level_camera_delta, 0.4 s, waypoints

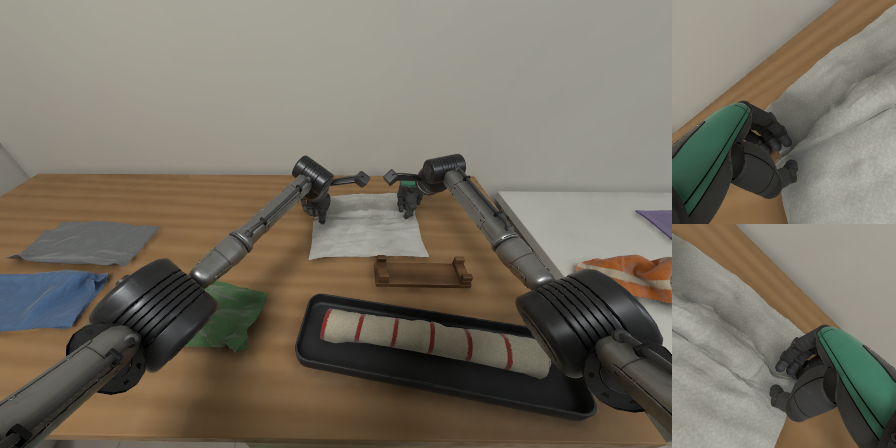R 192 464 590, 0 100 2, -10 -2 100, 19, tips 16 32 122, 21 64 124, 4 69 124, -13 69 122, -28 71 110. L -39 464 566, 0 100 1, 9 1 -100, 19, tips 16 -33 121, 21 -66 123, 4 -69 124, -13 -70 122, -27 -72 109. Base. Head 0 35. Camera 1337, 0 65 76, 100 0 0

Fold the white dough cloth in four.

R501504501500500500528t498482503i500513501m500508501r500506500l500507500 L500504500500500500501t499503502i500503501m500505501r500508500l500508500 B500500500 E500500
